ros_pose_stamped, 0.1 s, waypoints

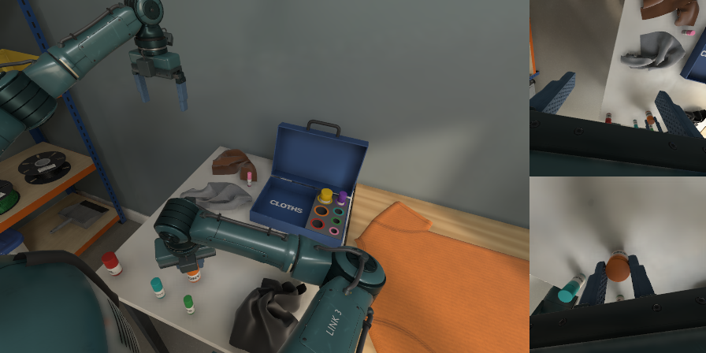R 333 15 59, 16 13 -98, 63 -78 0, 30. L 595 229 309, 0 0 -100, 0 -100 0, 110. Base. Camera 78 -235 605, 73 24 -64, 35 -93 5
right_pose: {position: {x: 0.3333, y: 0.0151, z: 0.0586}, orientation: {x: -0.938, y: -0.330, z: -0.098, w: 0.036}}
right_gripper: {position: 0.0298}
left_pose: {position: {x: 0.5947, y: 0.2290, z: 0.3092}, orientation: {x: -1.000, y: 0.000, z: 0.000, w: 0.000}}
left_gripper: {position: 0.1100}
base: {forward: 0.0000, left: 0.0000, turn_left: 0.000}

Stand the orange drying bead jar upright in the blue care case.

right_pose: {position: {x: 0.3367, y: 0.0129, z: 0.1083}, orientation: {x: -0.939, y: -0.326, z: -0.103, w: 0.034}}
right_gripper: {position: 0.0261}
left_pose: {position: {x: 0.5945, y: 0.2292, z: 0.3091}, orientation: {x: -1.000, y: 0.000, z: 0.000, w: 0.000}}
base: {forward: -0.0001, left: 0.0002, turn_left: 0.000}
